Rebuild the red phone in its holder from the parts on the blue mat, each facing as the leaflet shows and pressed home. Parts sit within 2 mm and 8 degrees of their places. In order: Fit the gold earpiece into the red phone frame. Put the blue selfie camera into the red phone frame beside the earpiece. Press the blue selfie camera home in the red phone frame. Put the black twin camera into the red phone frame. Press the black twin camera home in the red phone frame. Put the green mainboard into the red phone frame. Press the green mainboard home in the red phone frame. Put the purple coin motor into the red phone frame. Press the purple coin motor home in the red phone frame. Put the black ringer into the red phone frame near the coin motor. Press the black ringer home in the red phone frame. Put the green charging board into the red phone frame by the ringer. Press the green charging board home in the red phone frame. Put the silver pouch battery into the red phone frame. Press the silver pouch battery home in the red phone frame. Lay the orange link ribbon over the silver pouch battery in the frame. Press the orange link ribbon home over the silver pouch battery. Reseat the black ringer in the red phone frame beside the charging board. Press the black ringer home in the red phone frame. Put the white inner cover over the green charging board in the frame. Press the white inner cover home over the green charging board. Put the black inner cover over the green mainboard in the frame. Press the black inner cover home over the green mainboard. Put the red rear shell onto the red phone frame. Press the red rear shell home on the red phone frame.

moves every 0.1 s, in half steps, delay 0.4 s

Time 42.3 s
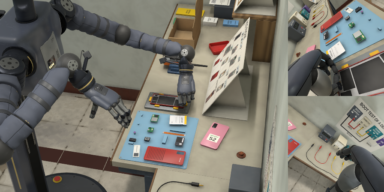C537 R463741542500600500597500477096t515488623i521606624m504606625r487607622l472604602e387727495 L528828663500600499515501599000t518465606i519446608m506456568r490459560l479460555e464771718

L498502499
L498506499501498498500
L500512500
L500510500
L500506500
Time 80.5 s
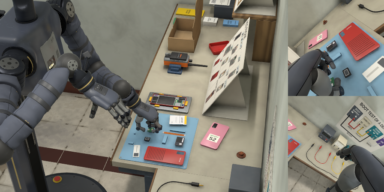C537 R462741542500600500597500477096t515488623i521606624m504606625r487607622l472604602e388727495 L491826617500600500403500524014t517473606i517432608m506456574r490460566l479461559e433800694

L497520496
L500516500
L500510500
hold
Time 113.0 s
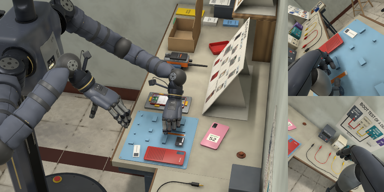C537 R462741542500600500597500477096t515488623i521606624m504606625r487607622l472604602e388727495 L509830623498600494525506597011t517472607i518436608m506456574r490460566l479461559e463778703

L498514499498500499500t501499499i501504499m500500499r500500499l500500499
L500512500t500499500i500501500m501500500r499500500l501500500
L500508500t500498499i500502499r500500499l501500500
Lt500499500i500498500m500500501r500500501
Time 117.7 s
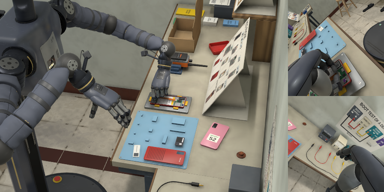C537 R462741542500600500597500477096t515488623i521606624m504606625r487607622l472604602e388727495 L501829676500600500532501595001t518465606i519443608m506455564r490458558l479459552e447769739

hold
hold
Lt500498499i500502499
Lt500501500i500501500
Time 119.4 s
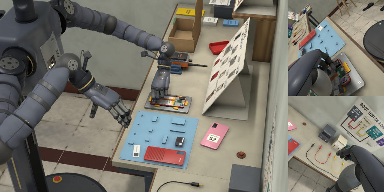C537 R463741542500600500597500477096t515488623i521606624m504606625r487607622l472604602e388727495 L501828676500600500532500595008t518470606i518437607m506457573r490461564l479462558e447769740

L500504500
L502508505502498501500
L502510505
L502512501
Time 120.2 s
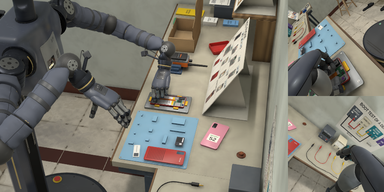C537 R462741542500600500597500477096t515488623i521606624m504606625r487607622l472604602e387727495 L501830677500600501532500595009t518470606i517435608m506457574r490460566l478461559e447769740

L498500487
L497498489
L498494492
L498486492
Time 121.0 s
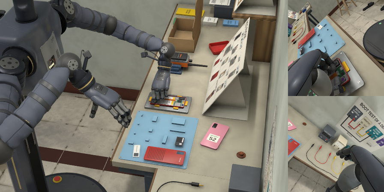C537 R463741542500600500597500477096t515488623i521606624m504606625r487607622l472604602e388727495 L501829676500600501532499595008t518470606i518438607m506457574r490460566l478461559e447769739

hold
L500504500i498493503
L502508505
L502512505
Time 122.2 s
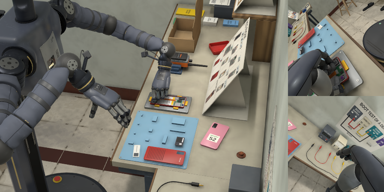C537 R462741542500600500597500477096t515488623i521606624m504606625r487607622l472604602e387727495 L501830677500600500532500595009t518470606i517435608m506457574r490460566l478461559e447769739

L496486491
L498484492i498493503
Li498492503
hold
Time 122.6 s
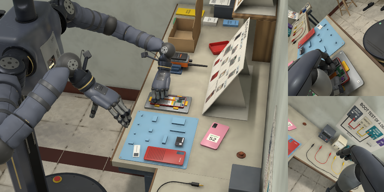C537 R463741542500600500597500477096t515488623i521606624m504606625r487607622l472604602e388727495 L501830677500600500532500595008t518470606i518438607m506457574r490460566l478461559e447769739

Li498492503
hold
L500502496500494500500t499505500i497487502
L506500494500480500500i497486502e493494510
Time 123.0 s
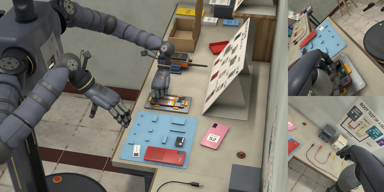C537 R462741542500600500597500477096t515488623i521606624m504606625r487607622l472604602e388727495 L501828676500600500532500595008t518470606i518437607m506457574r490460566l478461559e447769740

L510500494500462500500i497486503
L512504495500448500500i497487503
L509508496502440501500
L514500499501434498500i500503499
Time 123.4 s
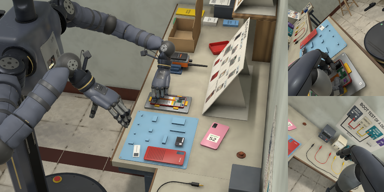C537 R462741542500600500597500477096t515488623i521606624m504606625r487607622l472604602e388727495 L502827676500600500526500597014t517474606i518434606m506457574r490460566l478461559e447768741

L513498500501432498500i501509498
L512500499500430500500
L513500498498430499500i501505499
L513502498500432500500
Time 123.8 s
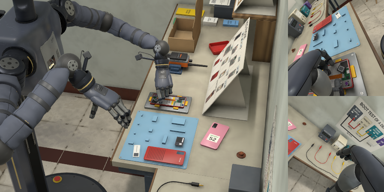C537 R463742542500600500597500477096t515488623i521606624m504606625r487607622l472604602e387727495 L504828675499600500483500599021t517475606i516423609m506457574r490460566l478461559e441767745

L512502499500432500500
L512502499500430500500
L513502498500434500500
L514502499500442500500
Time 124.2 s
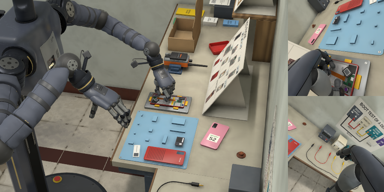C537 R462741542500600500597500477096t515488623i521606624m504606625r487607622l472604602e387727495 L507828675500600500437500578016t517475606i517431608m506457574r490460566l478461559e436767748

L512504499501454498500
L509506500503466499500
L507508499502478501500
L503510499
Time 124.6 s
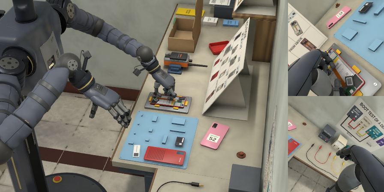C537 R462741542500600500597500477096t515488623i521606624m504606625r487607622l472604602e387727495 L510829675500600499407500537016t517475606i517431608m506457574r490460566l478461559e431776742

L500512500
L499514502t500502500
L497520501t500499500i500502500m500500499r500500499l501500499
L497526501t500497500i500503500m500500497r500500497l501500497
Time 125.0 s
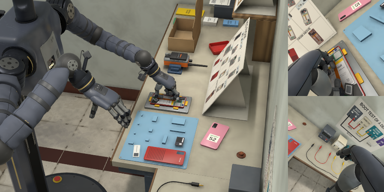C537 R462741542500600500597500477096t515488623i521606624m504606625r487607622l472604602e387727495 L511830674500600500403500524016t517475606i517432607m506457574r490460566l478461559e430781738

L497528501t501497500
Lm500500497r500500497l500500497
Lm500500497r500500497
Lt501499501m500500497r500500497l500500498
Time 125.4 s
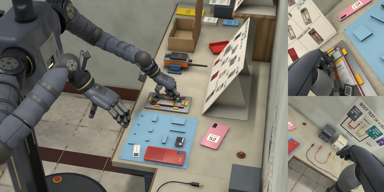C537 R462741542500600500597500477096t515488623i521606624m504606625r487607622l472604602e387727495 L512831674501600499403501524015t516475605i517433606m506457573r490460564l479461558e430782737

hold
Lm500500497r500500498l500500498
L494508503t501501502i500500502m500500499r500499500l501500500
L494490503t500503502i499498502m500500504r500500502l500500503
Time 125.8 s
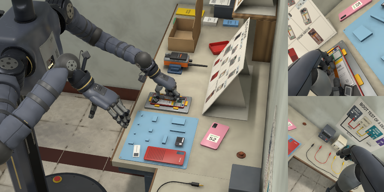C537 R462741542500600500597500477096t515488623i521606624m504606625r487607622l472604602e387727495 L512831674501600499403501524012t517472604i518433605m506457568r490460560l479461554e430782737

L496482503502508501500t500505502i499496502m500500506r499499505
L496480500503518499500m500500506
L491482500504526497500r500499503l500500502
L487482500505530496500r500500502
L484482500505532496500l500500502
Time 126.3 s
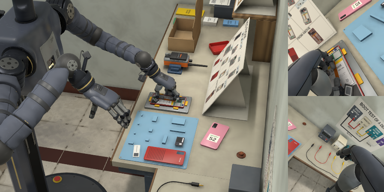C537 R463742542500600500597500477096t515488623i521606624m504606625r487607622l472604602e387727495 L511829675500600500403500526016t517475606i517431607m506457571r490460562l479461556e431781738

L483484502504532497500r500501501
L481486501504532497500l501500501
L479488500503532495500
L481492501503532495500
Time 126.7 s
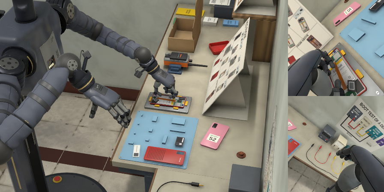C537 R462741542500600500597500477096t515488623i521606624m504606625r487607622l472604602e387727495 L509825675503600503411501546019t517477606i517429608m506457574r490459565l478461558e431775744

L483498502502530496500
L490504502502526496500
L495506502502520496500
hold
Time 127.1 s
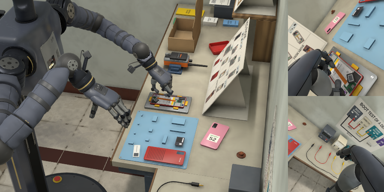C537 R462741542500600500597500477096t515488623i521606624m504606625r487607622l472604602e387727495 L505823675507600505425502566019t517477606i517429608m506457574r490460566l479461559e432768750

hold
L500500500500500500500
hold
L498502499t500497500i500504500
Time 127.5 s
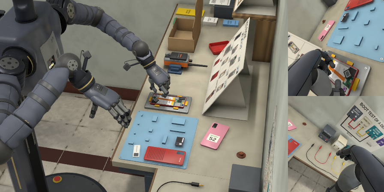C537 R463741542500600500597500477096t515488623i521606624m504606625r487607622l472604602e387727495 L503823675510599505435503576019t517477606i517429608m506457574r490460566l479461559e432764752

L487508491t500498499i500502499
L475516482502500501500t500498500i500502500
L477522483504500500500i500501500
L487522491t500497499i501504499m500500497r500499498l500500498
L495522497t500501500i500501500m500499500r500499500l500500501
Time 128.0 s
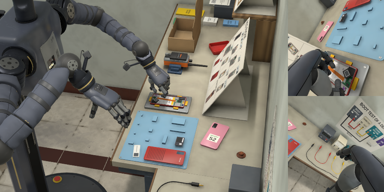C537 R463741542500600500597500477096t515488623i521606624m504606625r487607622l472604602e387727495 L502824675510599505435503576016t517475606i517432608m506457574r490460566l479461559e432765752

L498518499t500498499i500503499m500500499r500500499l500500499
L500510500t500500501i499499501m500500502r500500501l500500501
hold
L500500500r500500501
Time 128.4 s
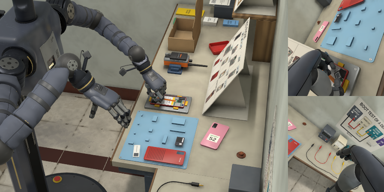C537 R462741542500600500597500477096t515488623i521606624m504606625r487607622l472604602e387727495 L499829672510599507435502576013t517473606i518434607m506456573r490459565l479461559e430768750

Li500499500
hold
L501502503
hold
hold
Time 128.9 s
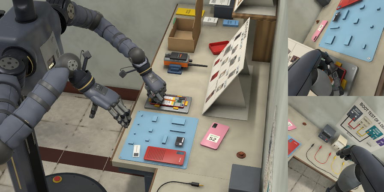C537 R462741542500600500597500477096t515488623i521606624m504606625r487607622l472604602e387727495 L499830672510599507435501576013t517473606i517433608m506456575r490460566l478461560e430769750

Lt500501501
hold
Lt500502501
L502502501t500498501i500504500
Lt500496500i500505500
Li501505500
Lt500497500i501505500
Lt500501500i500502499
L500502500t500499499i500503498m500500498r500500498l500500499
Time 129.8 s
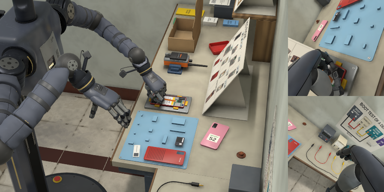C537 R462741542500600500597500477096t515488623i521606624m504606625r487607622l472604602e387727495 L499830673510599507435501576011t517472606i517435608m506456575r490460566l478461560e430769750

Lt500498498i500504497m500500497r500500497l501500497
Lt501496498i501504498m500500497r500500497
Lt501497499i501505498m500500497r500500497l501499497
Lt500497499m500500497r500500497
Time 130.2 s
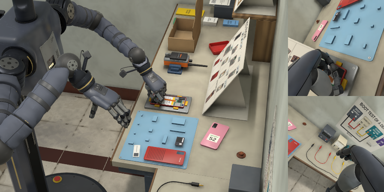C537 R462741542500600500597500477096t515488623i521606624m504606625r487607622l472604602e387727495 L499830673510599507435501576009t517471606i518437608m506456574r490460566l478461559e430769750

Lm500500497r500500497l500500498
Lm500500497r500500497l500500498
L500496500
L500490500m500500497r500499498l500499498
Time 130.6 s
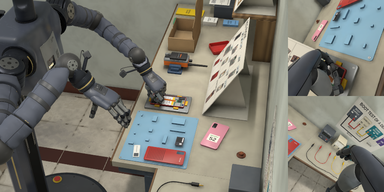C537 R462741542500600500597500477096t515488623i521606624m504606625r487607622l472604602e387727495 L499830673510599507435501576009t518470606i518437608m507456570r490460561l479460555e430768750

L500488500499492502500
L501490498498482504500
L499494497496474503500m500499499r499499499
L497494496496468503500
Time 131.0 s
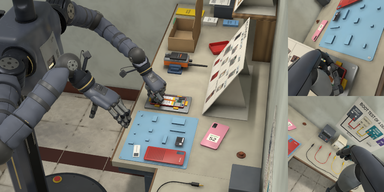C537 R462741542500600500597500477096t515488623i521606624m504606625r487607622l472604602e387727495 L499829673510599507435501576009t517470607i518437608m507456567r490460559l479460553e430768750

L494494494495468504500
L496496495495468504500
L495500493495468504500
L495502493495466504500
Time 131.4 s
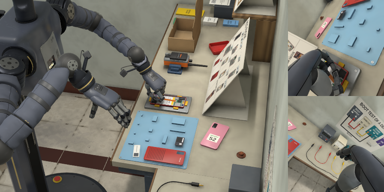C537 R462741542500600500597500477096t515488623i521606624m504606625r487607622l472604602e387727495 L499828672507600506425501566009t517470607i518437608m507456565r490458557l478459552e428772748

L496502495495468504500
L496504498495470502500
L498504499496474500500
L498504499497480501500
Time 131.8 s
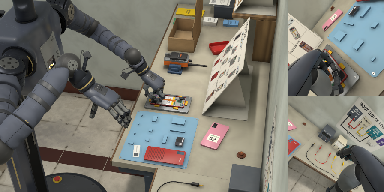C537 R462741542500600500597500477096t515488623i521606624m504606625r487607622l472604602e387727495 L498827671502600503409500542009t517470607i518437608m507455564r490458557l478459552e425778743

L500502500499490502500
hold
L500500500
L498500499500500500500
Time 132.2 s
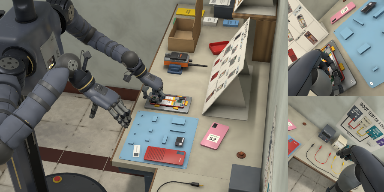C537 R462741542500600500597500477096t515488623i521606624m504606625r487607622l472604602e387727495 L497828670501600500403500525009t518470607i518437608m507455564r490458557l478459552e422784739

hold
L500506500
L501510503500498500500
L499510502
L500506500
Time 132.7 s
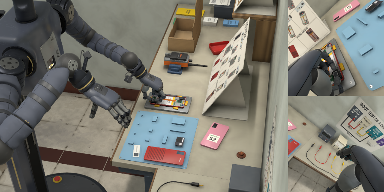C537 R462741542500600500597500477096t515488623i521606624m504606625r487607622l472604602e387727495 L497828670500600500403500523009t517470607i518437608m507455564r490458557l478459552e422784738

hold
hold
hold
L501500503
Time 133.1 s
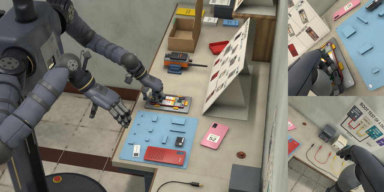C537 R463741542500600500597500477096t515488623i521606624m504606625r487607622l472604602e387727495 L497830671500600500402500522009t517470607i518437608m507455564r490458557l478459552e421785738

hold
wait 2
Lt500498499i500502499
Lt501500500i500501500
Lt500502500i500498500
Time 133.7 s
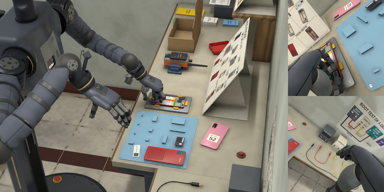C537 R462741542500600500597500477096t515488623i521606624m504606625r487607622l472604602e387727495 L497830671500600500402500522009t518470607i518437608m507455564r490458557l478459552e421784738

Lt500503500i500497500
hold
hold
L500496500
L500488500
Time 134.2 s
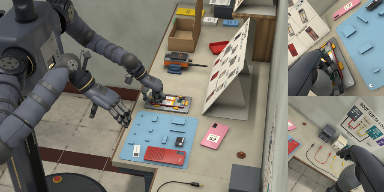C537 R462741542500600500597500477096t515488623i521606624m504606625r487607622l472604602e387727495 L497830671500600500402500522012t518472607i518435608m507455564r490458557l478459552e421784738

L500486500i500499500m500501503r500500502l500500502
Lm500500506r501503503l500500503
Lm500500506r500501506l500501503
Lm500500506
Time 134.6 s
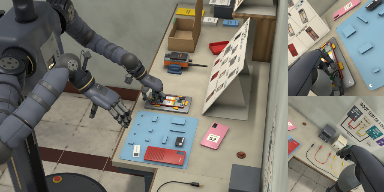C537 R462741542500600500597500477096t515488623i521606624m504606625r487607622l472604602e387727495 L497828671500600500402500522013t518473607i518434608m507455564r490458557l478459552e421784738

Lr500499503l500500502
L491504504500502500500r500500502l500500502
L476510510500504500500m500500501r500500502
L472514510500504500500r500500502l501500501
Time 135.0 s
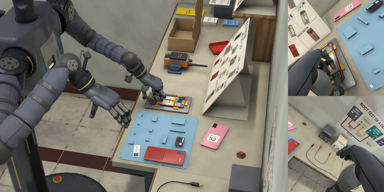C537 R462741542500600500597500477096t515488623i521606624m504606625r487607622l472604602e387727495 L497828671500600500402500522014t518473607i518433608m507456571r490460563l478460556e421784739

L483512507l501500501
L496510503
L502512501l500501501
hold
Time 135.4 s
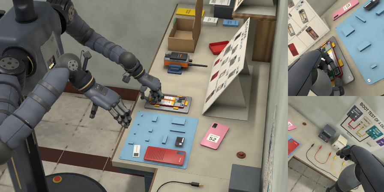C537 R462741542500600500597500477096t515488623i521606624m504606625r487607622l472604602e387727495 L493830672500600500403500524014t518473607i518433608m506456574r490460565l478460558e418783741

L497510501
Li499498502l501500501
hold
Li499498503
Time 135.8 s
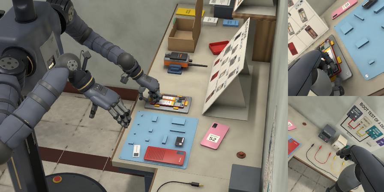C537 R462741542500600500597500477096t515488623i521606624m504606625r487607622l472604602e387727495 L493831673501600500403501524013t518473607i518435606m507456574r490460566l478461559e417782741

L497502501t499502500i498495503
L497492501i498494503
L498482490i498494502
L497472471500498500500
L492472446500496500500i500501499
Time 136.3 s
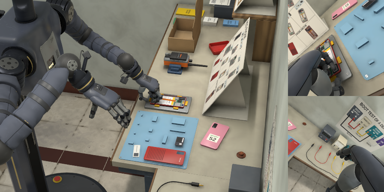C537 R462741542500600500597500477096t515488623i521606624m504606625r487607622l472604602e387727495 L493830672501600500403501524014t517474607i517434607m507456574r490460566l479461560e417782741

L489476422500494500500i500503499
L489482406500494500500
L488484399500494500500e531548408
L487488398500492500500e531540403
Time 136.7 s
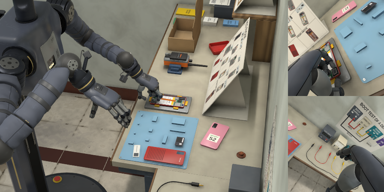C537 R462741542500600500597500477096t515488623i521606624m504606625r487607622l472604602e387727495 L492826667500600500403500522018t517475607i517429609m507456574r490460566l479461560e420786737

L487492398500492500500
L487494398500494500500
L487494398500494500500
L487498398500494500500
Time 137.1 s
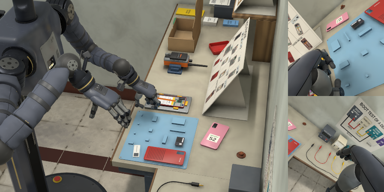C537 R463741542500600500597500477096t515488623i521606624m504606625r487607622l472604602e388727495 L489822646500600500402500517017t517475607i517431608m507456574r490460566l479461560e425796718

L487500398500494500500
L487502405500494500500e511500411
L489504419500494500500e510496426
L492508439500494500500
